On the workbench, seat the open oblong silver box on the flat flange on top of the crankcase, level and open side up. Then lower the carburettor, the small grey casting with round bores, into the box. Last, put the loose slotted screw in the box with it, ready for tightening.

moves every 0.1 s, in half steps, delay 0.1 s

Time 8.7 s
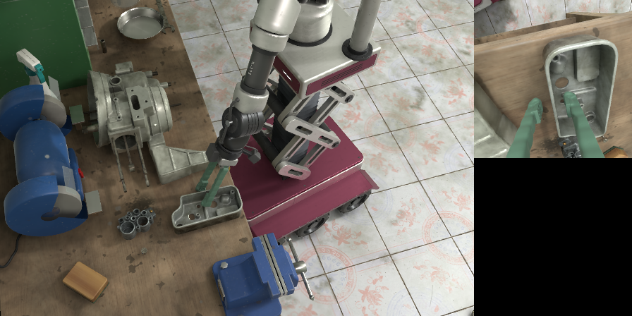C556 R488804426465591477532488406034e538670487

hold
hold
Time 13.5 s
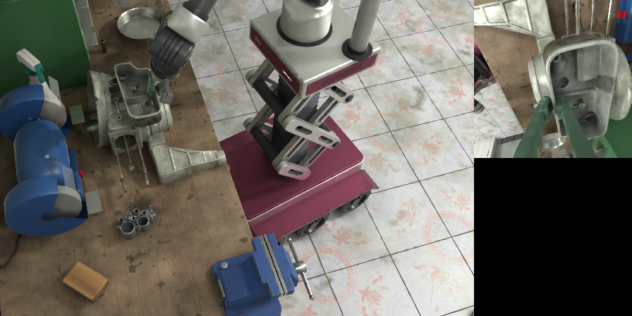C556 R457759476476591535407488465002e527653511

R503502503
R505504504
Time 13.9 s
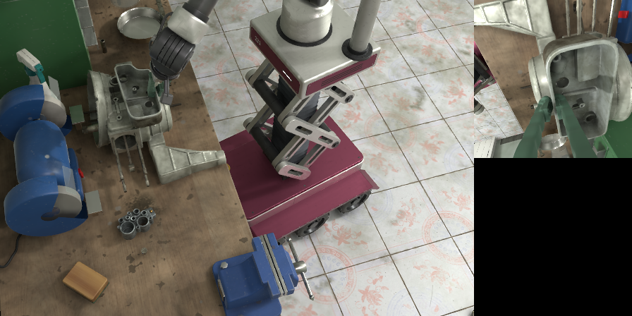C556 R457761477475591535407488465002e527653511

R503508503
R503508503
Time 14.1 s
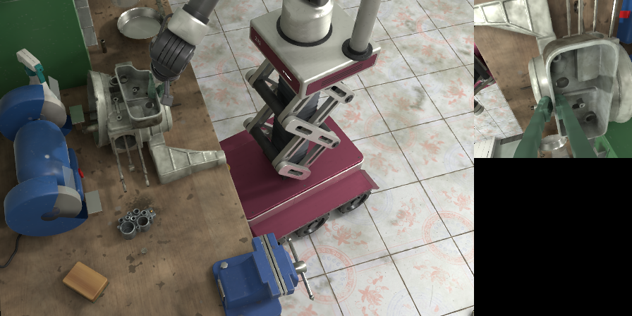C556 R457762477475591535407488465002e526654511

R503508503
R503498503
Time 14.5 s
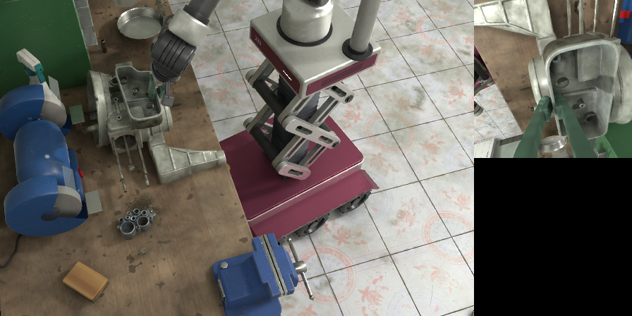C556 R457762477475591534407488465002e526654510

hold
hold
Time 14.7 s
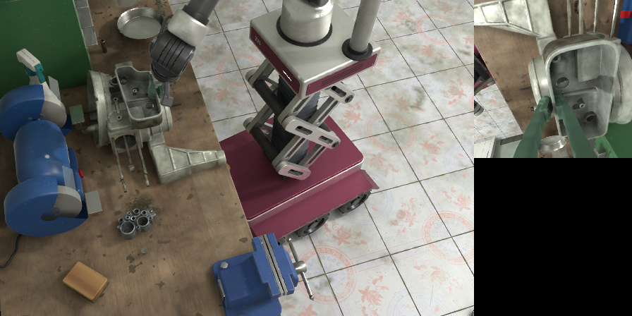C556 R457762477475591534407488465002e526654510

hold
R503498503500500500520
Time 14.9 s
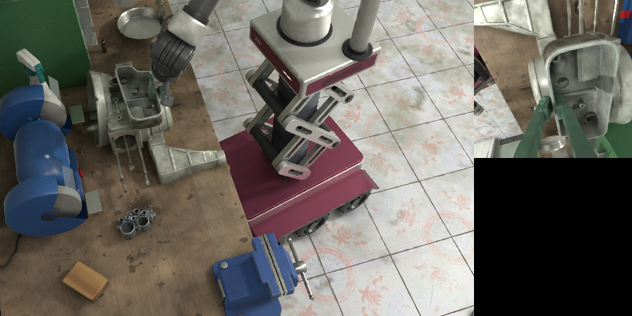C556 R457762477475591534407488465002e526654510

hold
hold
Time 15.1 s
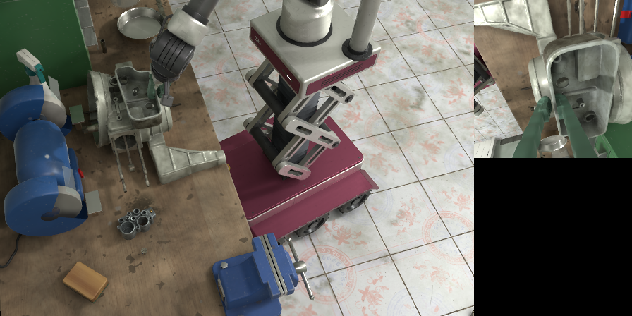C556 R457762477476591534407489465014e526654510

hold
hold
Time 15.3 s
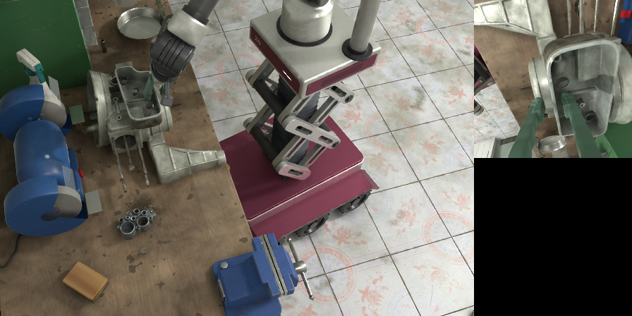C556 R457762477476591534407488465026e526654510

hold
R503480500
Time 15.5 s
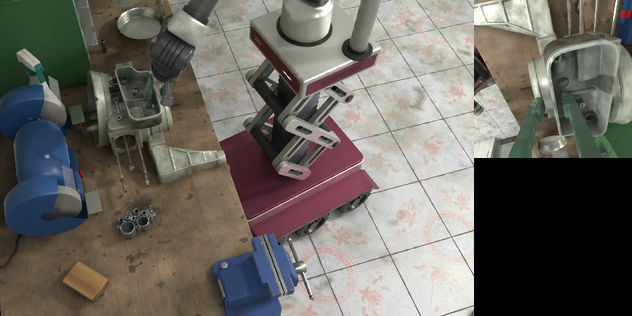C556 R457762477475591534407488465026e526654510

R503456497
R502432486498498499500
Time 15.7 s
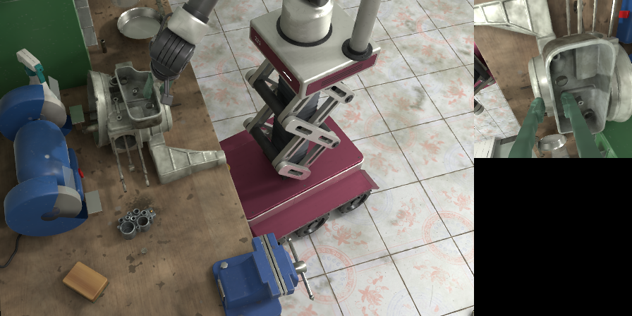C556 R457760477475591534407488464026e526654511

R498418467495496496510
R494432438489494494500
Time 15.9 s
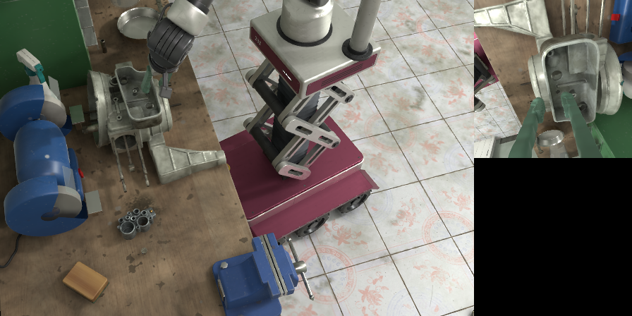C556 R457752474476591533408489463026e527652513

R493456414485492493522
R492486400483490489500
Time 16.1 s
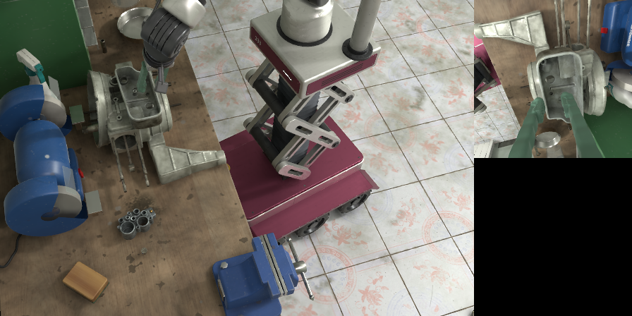C556 R456745466477593528408489462026e527652513

R490508396482488490533
R491526399482488490500
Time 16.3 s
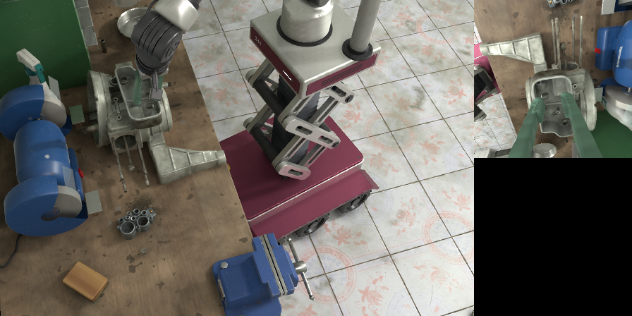C556 R455744455481596521409491458026e523656510

R492538400482488490538
R492550403482488490500
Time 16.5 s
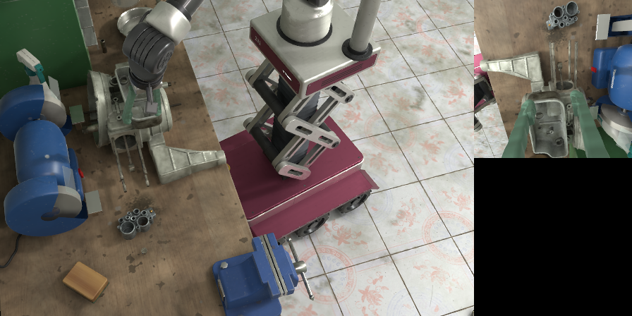C556 R453747443484598515411492455068e519661505

R493556406479488491511
R496562411479488491500
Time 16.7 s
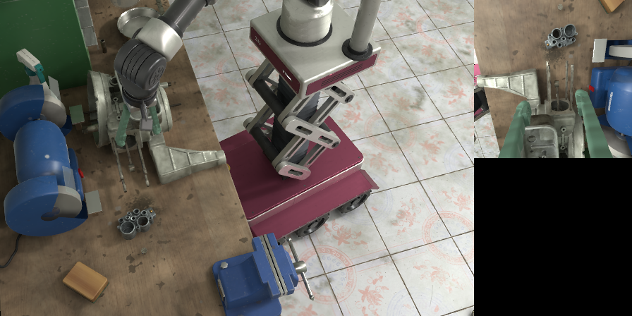C556 R452753432487599508413493451075e515669500

R497568417481488492512
R497578425482490490500
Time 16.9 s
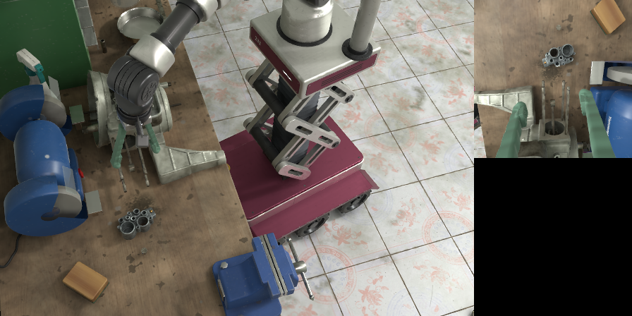C556 R451759422491600500415492448086e510677496

R499584432481490489503
R501592446479488491500
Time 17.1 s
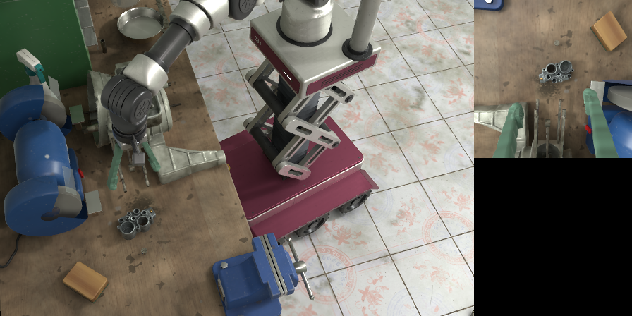C556 R450768414495600494417493445096e506687492

R505594460481488492500
R508586475484490492500
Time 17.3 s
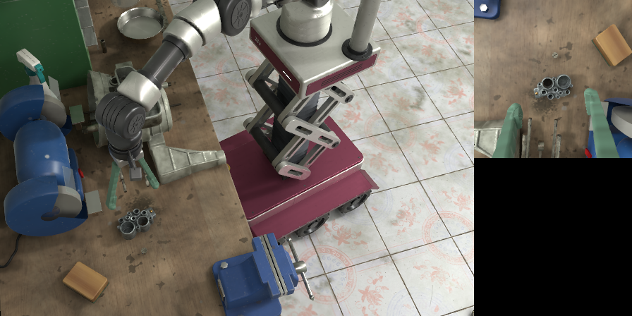C556 R450777407499599487419492442096e503697489

R508570491487494494500
R510548503490496497500
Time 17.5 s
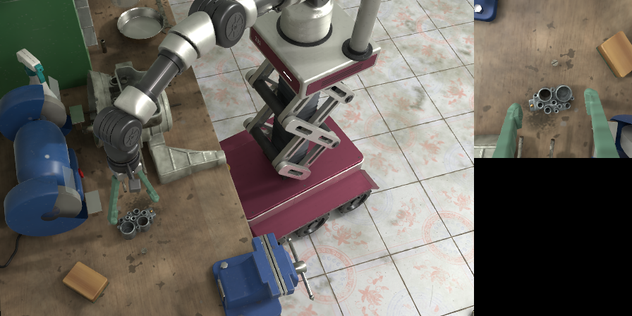C556 R449786404503598482421492440096e500705488

R512526507494496498500
R509512508496498499500
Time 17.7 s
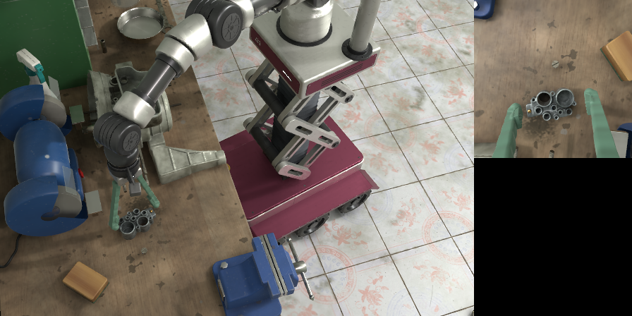C556 R449791403505598480421491439096e498706489

hold
R509496510
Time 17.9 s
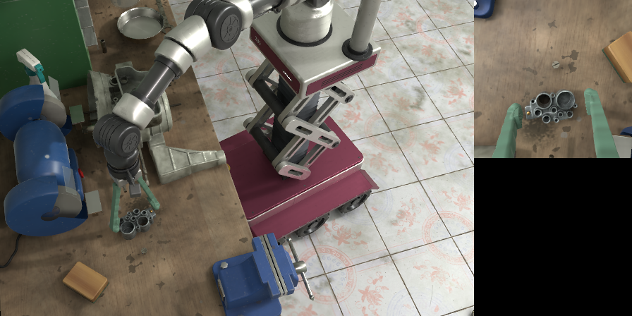C556 R449792403505598479422491439096e498707489

hold
R511500509
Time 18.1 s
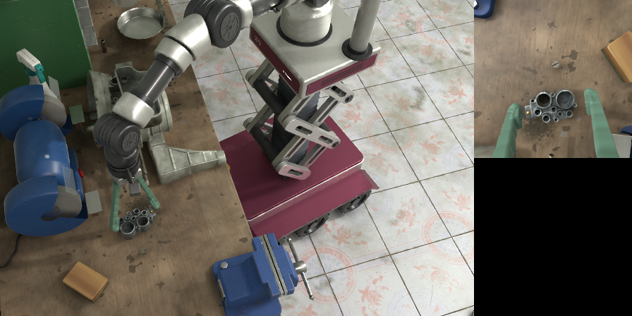C556 R449792403505597478422490439096e497707489

R511510509
R511518509
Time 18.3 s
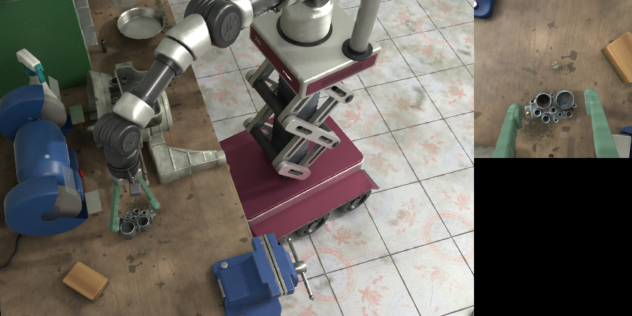C556 R449792403505597478422490439096e498706489

R511528509
R511534509
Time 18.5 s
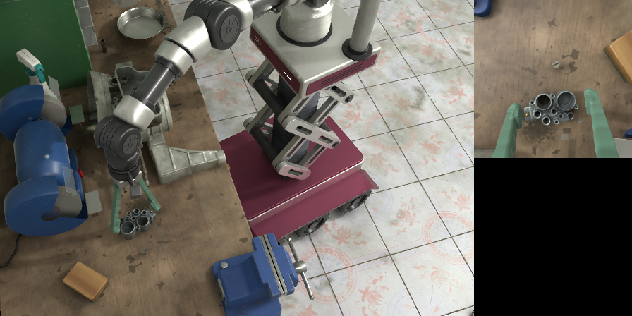C556 R449795403505598478422491439096e497708489

R509534510
R509528510
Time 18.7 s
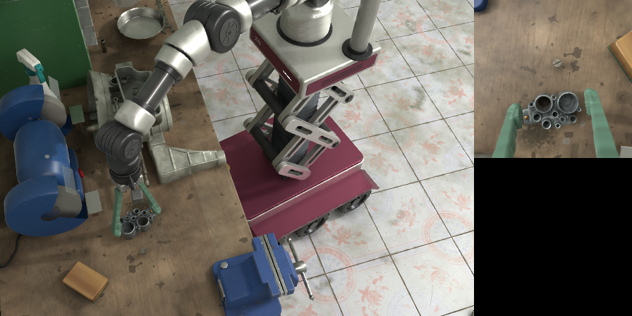C556 R450799403505598479422491439096e497710489

R509518510
R509510508
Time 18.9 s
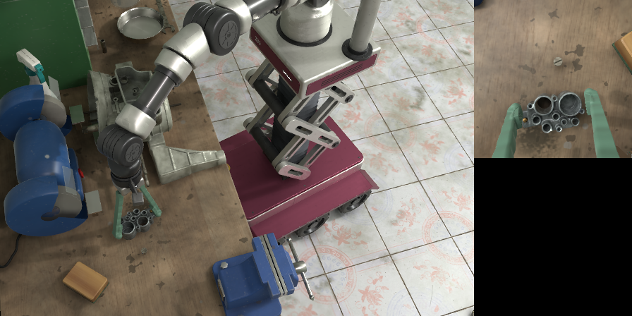C556 R450802403505598479422491439096e497711488

R509504508
hold
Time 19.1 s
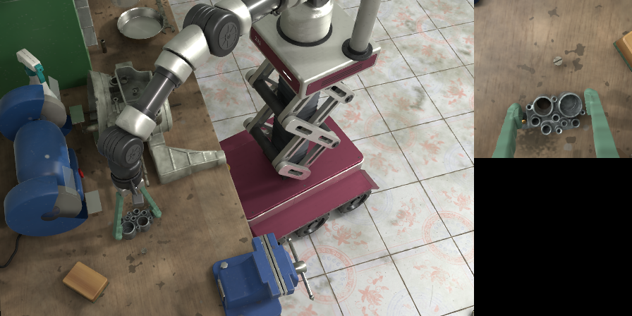C556 R450803403505598478422491439096e497712488

hold
R509498510500498500460
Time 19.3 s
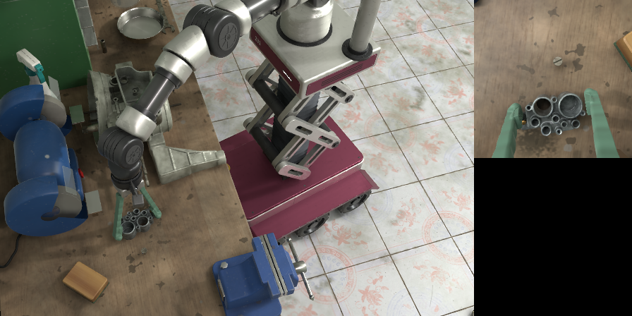C556 R450803403505598478422490439096e497713488

R509500510500498500460
R512500510500500500460
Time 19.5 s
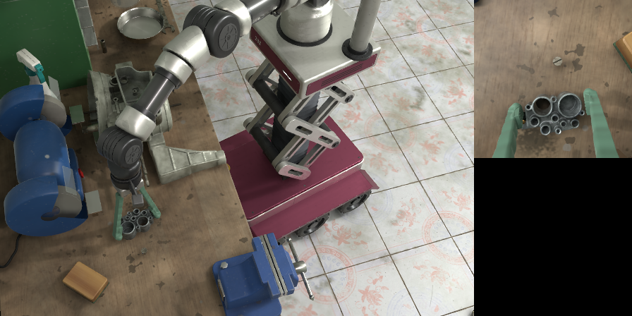C556 R449803403505598479422491438088e497713488

R512500510499500502490
R512500510499500502490
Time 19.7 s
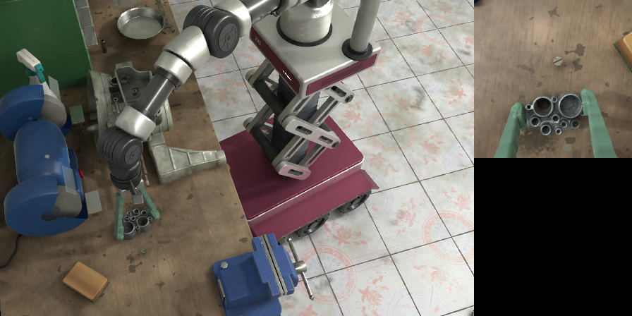C556 R449803403505598479422490438086e497713488

R509500510500500500490
hold
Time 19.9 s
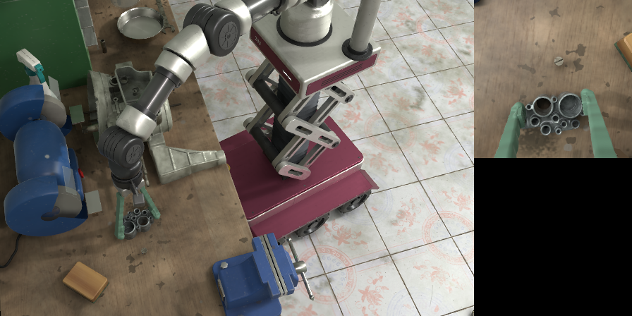C556 R450803403505598479422491438086e497712488

hold
hold
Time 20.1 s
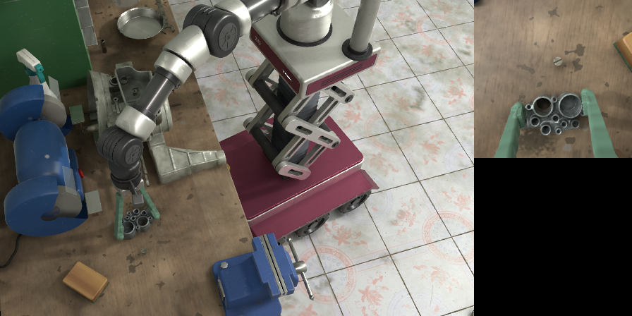C556 R449803403505598478422491438086e497713488

hold
hold
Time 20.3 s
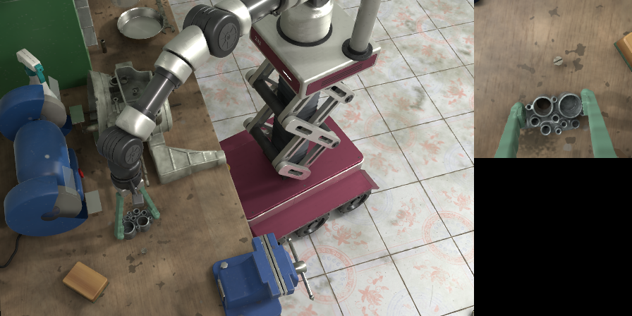C556 R449803403505598479422491438086e497713488

hold
R511480509
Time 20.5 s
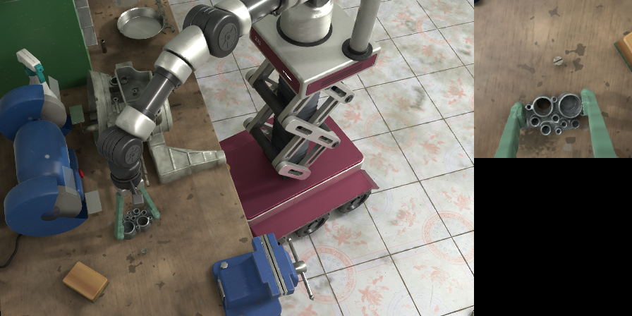C556 R449803403505598479422491438086e497713488

R509456510499502502500
R510426513499508502500
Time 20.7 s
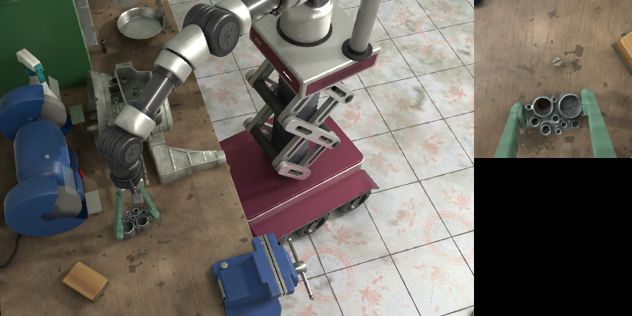C556 R449800402505597478422490438086e497712488

R510408516500514500500
R513410519501524498500
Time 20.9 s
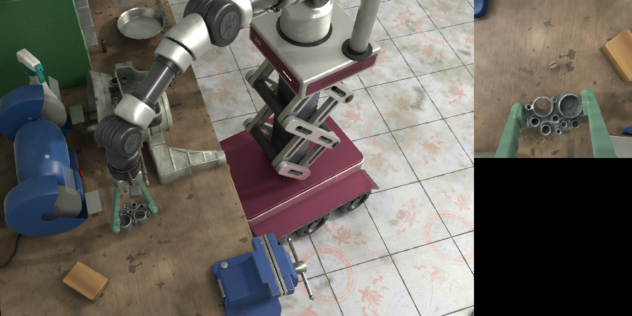C556 R449791403503597477419488442086e497706490

R512418517501534498500
R512420517501536498500
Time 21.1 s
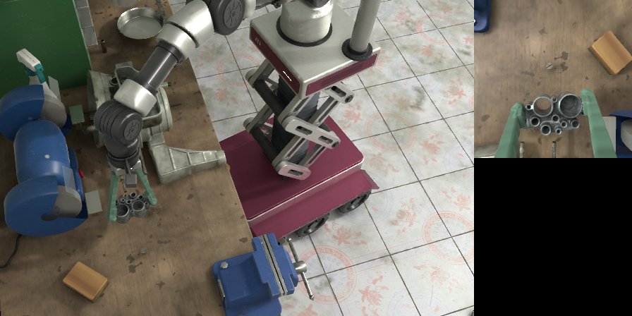C556 R449782404501597477414489451086e499698491

R507416516502538501500
R504416517502538501500
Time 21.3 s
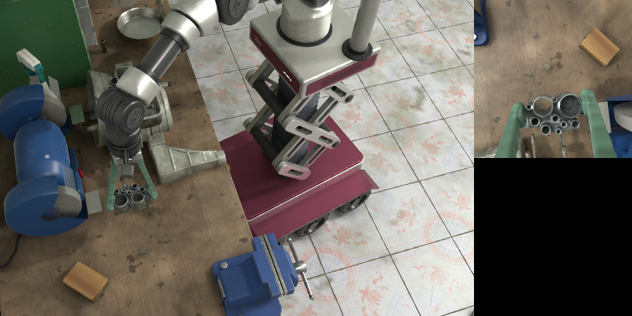C556 R449773405498597477407490464086e501692493

R503416521500538500500
R502416525500540500500
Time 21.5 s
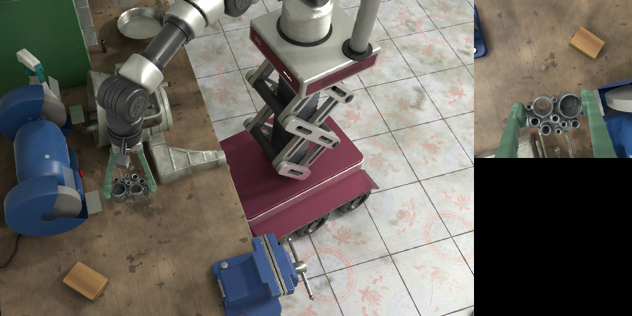C556 R449764406495597478403490478086e504687493

R502418535502540501500
R500428547502538501500
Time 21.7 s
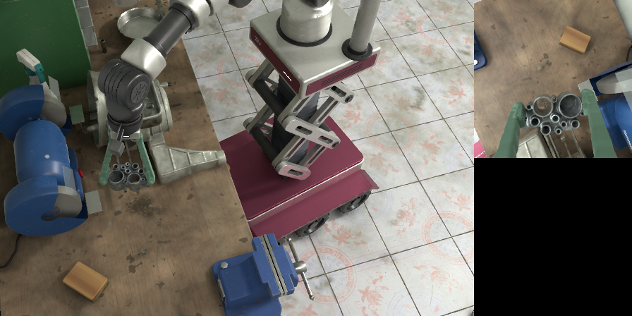C556 R449755409492597479401490493086e507681495

R500438557499536502500
R498446568499538502500
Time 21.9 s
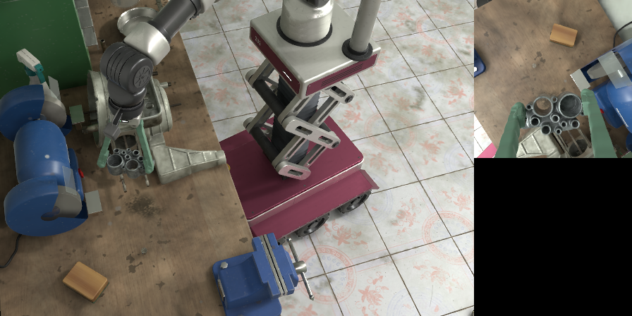C556 R448748414488597480401489507086e510675498

R497456576500538500500
R496468580501538498500
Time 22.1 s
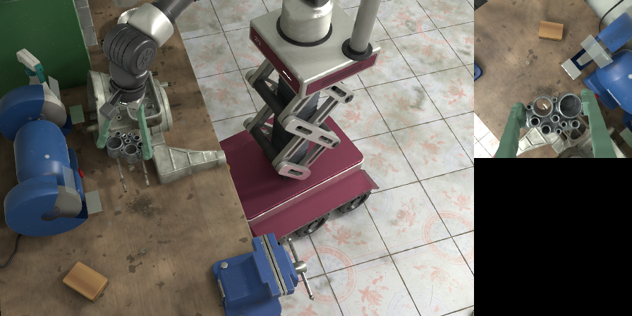C556 R447743421485597481403489522086e513668503

R495476584503538500500
R495484584502538501500
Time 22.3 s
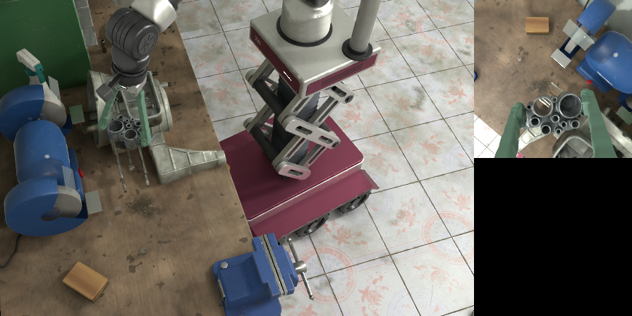C556 R446740430483597484407490536086e516661507

R498488584502538501500
R498494584501538498500
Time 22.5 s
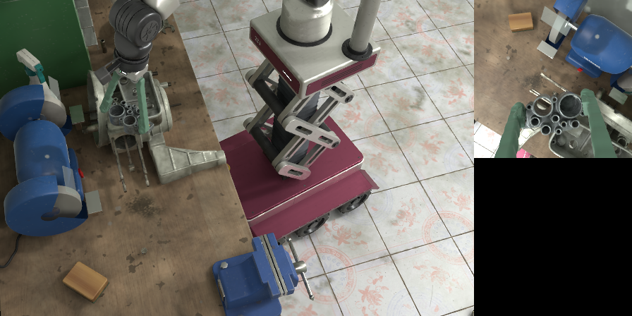C556 R445739439480597487413489549086e520656512

R495496587501540498500
R497500588503540500500
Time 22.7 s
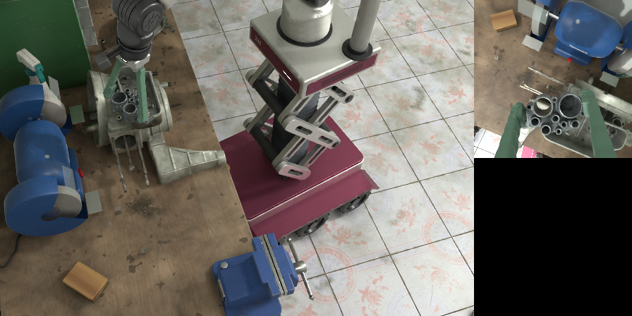C556 R445739448479597490422490562086e522653515

R498502584502536501500
R498508584500538500500
